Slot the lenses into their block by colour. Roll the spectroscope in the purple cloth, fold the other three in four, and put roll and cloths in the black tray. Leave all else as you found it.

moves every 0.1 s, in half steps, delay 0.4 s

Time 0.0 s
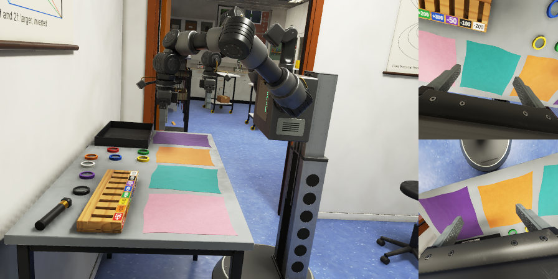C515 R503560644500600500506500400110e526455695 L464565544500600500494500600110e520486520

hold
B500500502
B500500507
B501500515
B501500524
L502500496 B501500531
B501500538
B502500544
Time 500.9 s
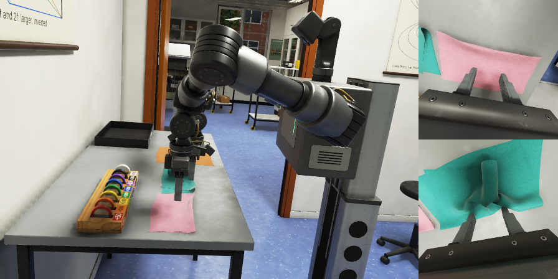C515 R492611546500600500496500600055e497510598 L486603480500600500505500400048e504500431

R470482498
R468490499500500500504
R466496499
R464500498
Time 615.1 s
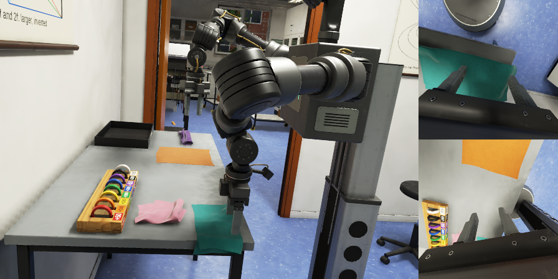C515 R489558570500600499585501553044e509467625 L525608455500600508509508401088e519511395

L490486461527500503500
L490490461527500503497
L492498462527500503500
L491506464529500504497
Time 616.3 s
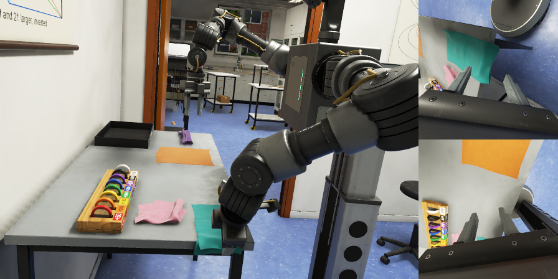C515 R489558570500600499585501553044e509467625 L518606430495576565506565424069e569512368

L499532502521500502500
L500528504514500502500
L501516503508500501500
hold
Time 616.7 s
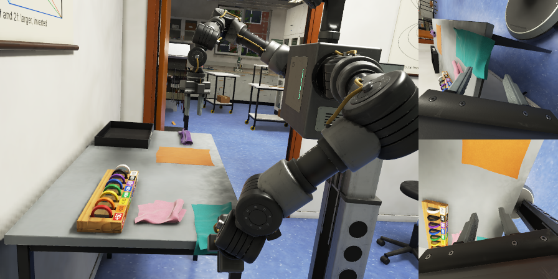C515 R489558570500600499585501553044e509467625 L517610424493560580505580440066e565516369

hold
hold
L498500504506498501500
L498502506514498502500
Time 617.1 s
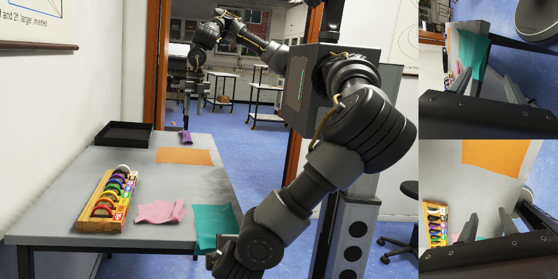C515 R489558570500600499585500553044e509467625 L516616425493550586504587450066e560522372

L499504506519500502500
L499502506523500503500
L501502509523500501500
L501502509523500501500
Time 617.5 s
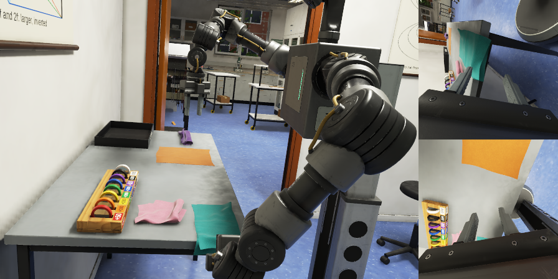C515 R489558570500600499585501553044e509467625 L516616425493548587504588452066e560523372

L499502508524498504500
L499504506524498504500
L501504507525500502500
L499502506523500501500
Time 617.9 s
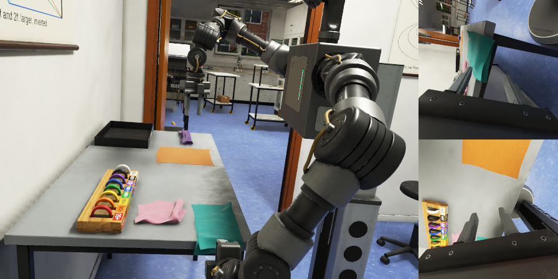C515 R489558570500600499585501553044e509467625 L516617426492534594503594466066e559531374

L499502506521500502500
L500502504516498503500
L500500504511498500500
hold
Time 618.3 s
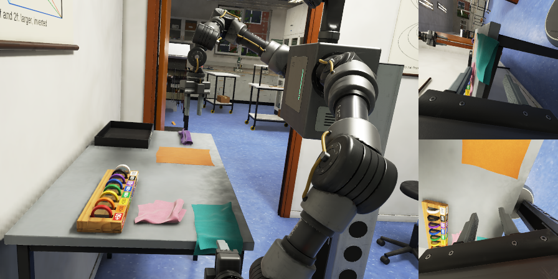C515 R489558570500600499585501553044e509467625 L516617428492516598501599484066e561543377

hold
L500500500
hold
L500500504
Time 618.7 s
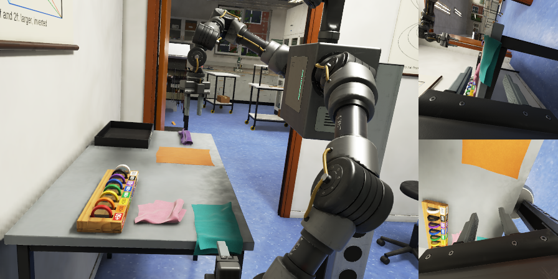C515 R489558570500600499585501553044e509467625 L516618429491504599501600496066e564552381

L501500509
L499500513502502501500
L498500514
L498500514
L498498514502500501500
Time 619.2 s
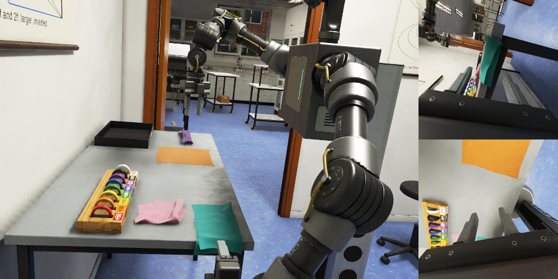C515 R489558570500600499585501553044e509467625 L516618429491503600501600497066e564552381

L499498513
L501500513
L498500514502500501500
L498500514
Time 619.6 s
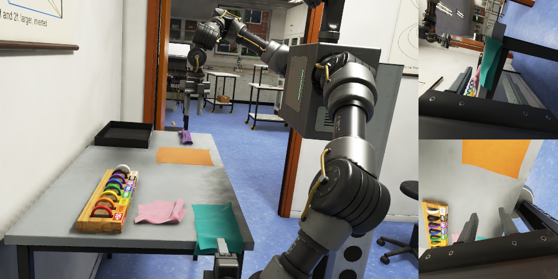C515 R489558570500600499585500553044e509467625 L516618432492502600500600498066e563553382

L500500515
L501500513
L501500513
L499500513
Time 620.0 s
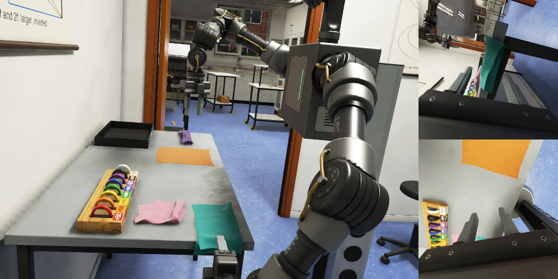C515 R489558570500600499585501553044e509467625 L515618435492501600500600499066e563553382

L498500514
L498500514
L500496511
L501492507500500500496
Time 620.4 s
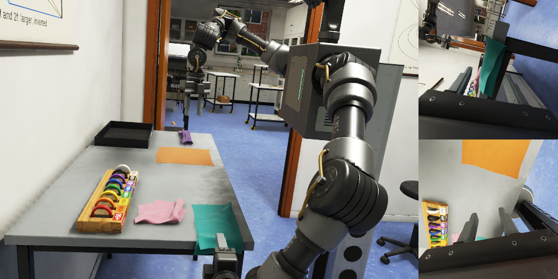C515 R489558570500600499585501553044e509467625 L515618438492501600500600499066e562553382

L501488503
L500486500500500500490
L500486496
L501488494500500500485
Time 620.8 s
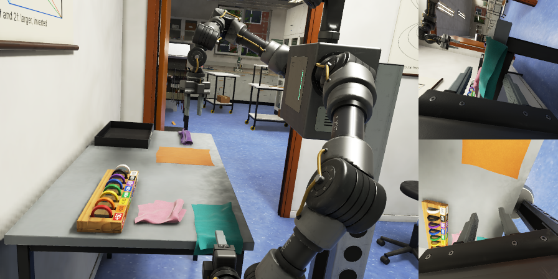C515 R489558570500600499585500553044e509467625 L515617441492501600500600499066e562553382

L501488494
L501488494502500501489
L501488494
L501488494500500500495
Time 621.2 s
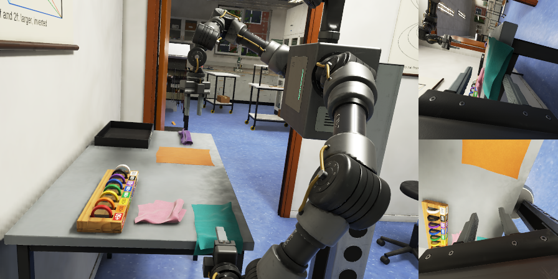C515 R489558570500600499585501553044e509467625 L515614441492501600500600499064e562550381

L500486496
L501486498500500500496
L500486500
L499488502500500500496
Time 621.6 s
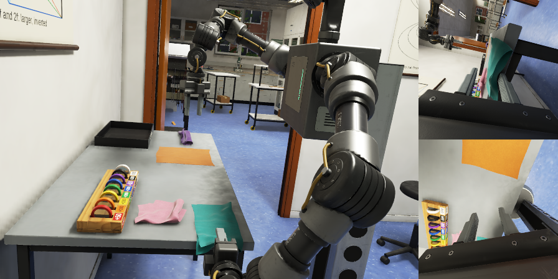C515 R489558570500600499585500553044e509467625 L515612439491500600500600500040e563549380

L499492506
L501498509
L500500511
L500502511
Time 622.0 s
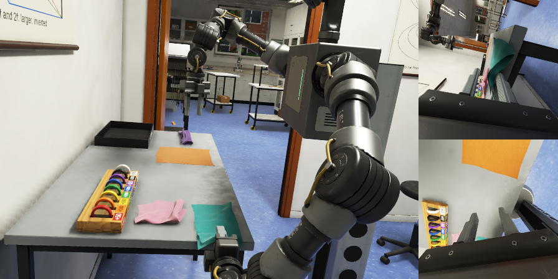C515 R489558570500600499585501553044e509467625 L515609439491500600500600500032e564546378

hold
L500500504500500500497
hold
hold
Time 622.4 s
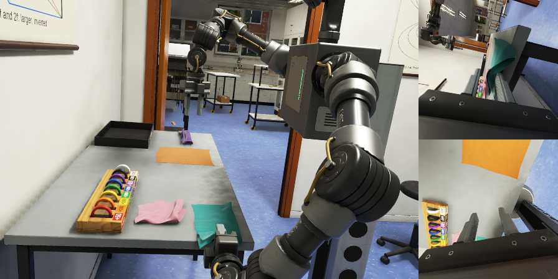C515 R489558570500600499585501553044e509467625 L515608441491500600500600500032e563545378

hold
hold
L500500496506500501500
L499500491513500501500
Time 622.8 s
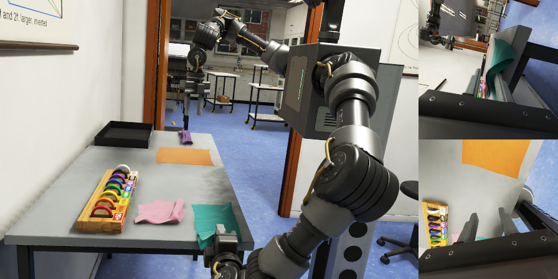C515 R489558570500600499585501553044e509467625 L515609441492500600500600500029e563545378

L500500489517500501503
L500500489519500502500
L502502490519500502500
L501502492519500502500
L501500494519500502500
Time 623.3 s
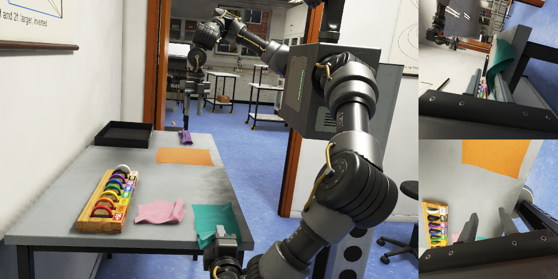C515 R489558570500600499585501553044e509467625 L515609440492494599499600506029e564549379

L502502496519500502500
L501502498519500502500
L501500498519500502500
L501500498518500503500
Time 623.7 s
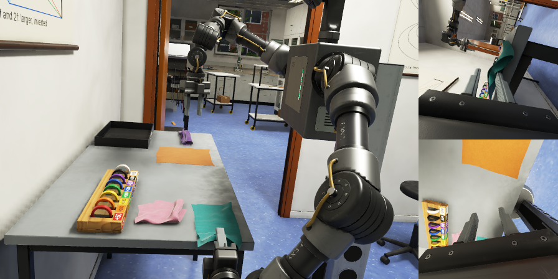C515 R489558570500600499585501553044e509467625 L515609438492480598498598520032e568559384

L501502498516500503500
L498500504514498502500
L499496508511498500500
L501496513506500501500
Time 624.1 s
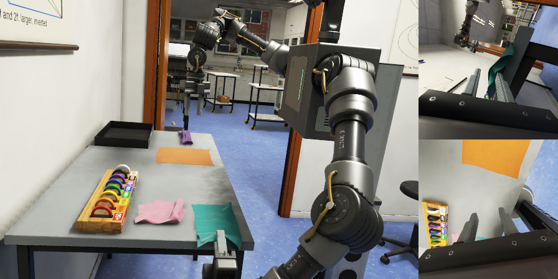C515 R489558570500600499585501553044e509467625 L515609437492467594497594533032e569568391

L502496512504500500500
L499498508
L498500504502500501500
hold
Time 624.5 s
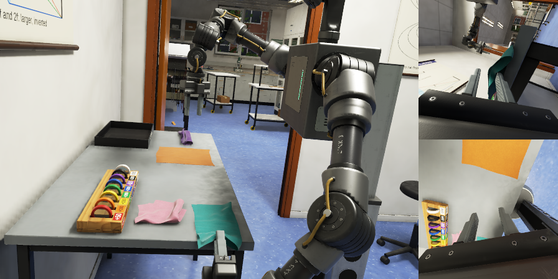C515 R489558570500600499585501553044e509467625 L515609438492458590496591542032e570573396

hold
hold
L502498501490500498500
L501498503481500498500
